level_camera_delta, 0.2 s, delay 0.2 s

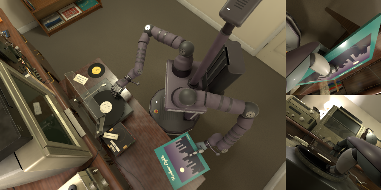R -234 1167 489, -55 55 -63, -36 -83 -42, 37, tips 15 17 140, 21 69 141, 4 69 140, -13 70 136, -27 73 121. L 353 1295 27, -90 -9 -43, 8 -100 3, 0, tips 15 -35 139, 22 -49 140, 4 -50 140, -13 -49 136, -27 -48 121. Camera 1297, -1 92 39, 100 1 0

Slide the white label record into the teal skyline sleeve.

R485500483490500508499t500500499i500500501m500500500r500500500l500500500 L500500500501500500501t503474489i498512494m500506497r501505498l500501499
